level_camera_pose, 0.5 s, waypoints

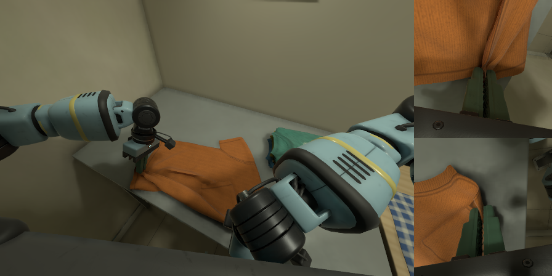R 85 422 63, 4 99 13, -33 14 -93, 4. L -229 430 236, -28 90 -34, -30 -42 -85, 3. Base. Head 6 49. Camera 1255, 0 75 66, 100 0 0
R521605266504599513467514407004 L443607309472590466470458415003 B500500500 E500500

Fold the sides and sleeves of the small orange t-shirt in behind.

R521607265503599511466512407006 L443607309472590466470458415006
